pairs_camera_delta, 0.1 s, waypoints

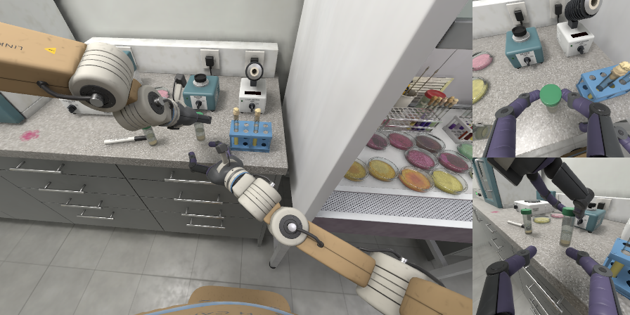R -94 -20 563, -60 -45 66, 79 -47 40, 47, tips 0 -32 146, 0 32 147. L -113 -118 578, 24 -14 96, 95 25 -20, 29, tips 0 23 146, 0 -23 146. Camera 481, 0 -65 -76

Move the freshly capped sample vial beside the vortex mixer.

R: position x=+0 y=+0 z=+0 rotation rx=-0.2 ry=+0.0 rz=-0.7 grip=-1 thumb thumb_x=+0 thumb_y=-1 thumb_z=+0 index index_x=+0 index_y=+0 index_z=+0 | L: position x=+20 y=-36 z=+32 rotation rx=+0.2 ry=+0.4 rz=+0.4 grip=-14 thumb thumb_x=+0 thumb_y=-9 thumb_z=-3 index index_x=+0 index_y=+14 index_z=-5
